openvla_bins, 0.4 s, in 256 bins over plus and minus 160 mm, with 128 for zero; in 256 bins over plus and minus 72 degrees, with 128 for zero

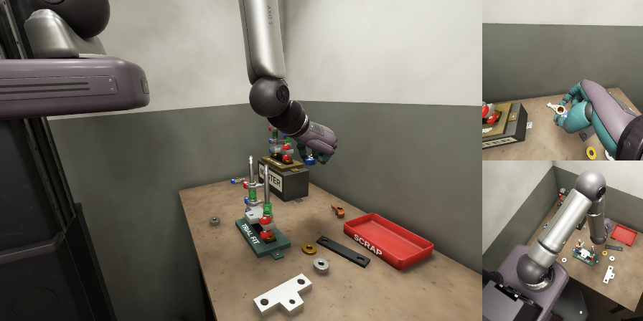R 190 -6 575, 11 63 77, 99 -3 -12, 11, tips 16 29 124, 15 64 125, 7 45 63, -10 43 56, -22 41 51. Base. Camera 372, -6 -95 -30

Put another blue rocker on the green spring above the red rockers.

80 111 73 127 115 124 0 128 128 128 128 128 128 128 128 128 128 128 128 128 128 128 128 128 128
